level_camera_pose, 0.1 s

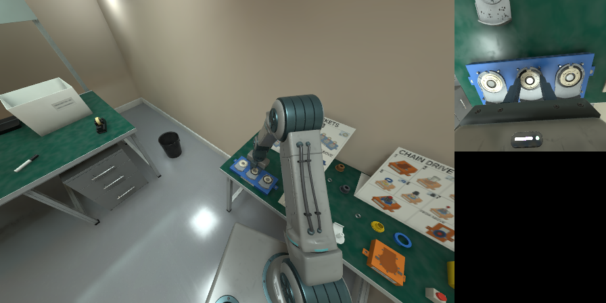R 161 729 483, 0 100 0, 76 0 -65, 40. Base. Camera 769, 0 76 65, 100 0 0
R540682371500600500576500435040 B500500500

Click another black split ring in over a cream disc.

R541679371500600500576500435040
